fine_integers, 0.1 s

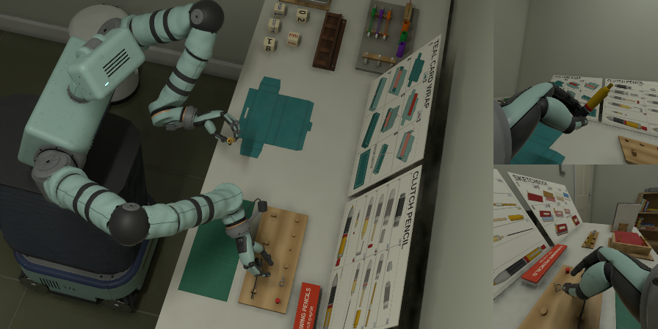R 695 -276 69, 71 0 -71, 0 -100 0, 8, tips 13 24 104, 13 54 105, 5 36 62. L 519 39 135, 80 -47 -38, -60 -63 -49, 10, tips 13 -28 104, 17 -50 105, 4 -50 105. Base. Camera 791 -1051 1777, -11 52 -84, 97 24 2
69490,-27602,6851,29030,14,12008,846,1311,2434,10404,1319,5434,10470,529,3647,6191,51876,3851,13528,-22202,13460,-17483,988,1259,-2769,10411,1711,-4991,10511,368,-5042,10457,0,0,0

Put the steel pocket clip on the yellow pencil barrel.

69475,-27598,5759,29026,46,12001,1031,1318,2283,10415,1289,5528,10484,525,3647,6161,51879,3855,13530,-22196,13462,-17487,0,1521,-4965,9515,1666,-3505,9898,331,-4401,10190,4,26,4
